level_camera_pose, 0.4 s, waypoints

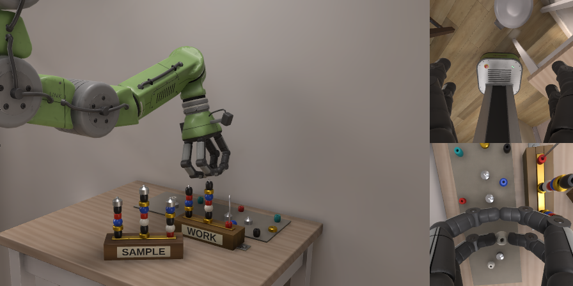R 1 327 1038, 24 96 -16, -58 1 -82, 0, tips 18 -8 130, 18 5 130, -18 15 130, -18 -15 130. L -562 266 1033, 0 100 0, 98 0 18, 126, tips 18 74 147, 18 -74 147, -18 -74 147, -18 74 147. Base. Camera 1253, 1 23 97, 100 -3 0
R500582509524596484442501418000t500500500i500500500m500500500r500500500 L360567508500600500598500518126t500500500i500500500m500500500r500500500 B500500500

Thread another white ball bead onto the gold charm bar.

R509573489524596484446500416000t500501500i500497498m500497499r500503499
